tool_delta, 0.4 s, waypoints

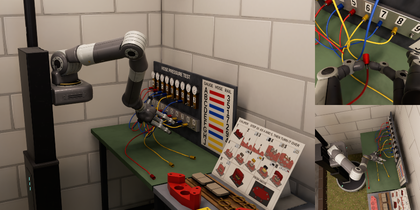R -12 703 2220, 45 71 54, 79 -4 -61, 9, tips 0 -19 158, 30 107 170, 0 13 160, -30 106 170. Base. Camera 830, 0 26 97, 100 1 0

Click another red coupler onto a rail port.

R513574518478499525491t500513492i500498502m500478486r500498501 B500500500
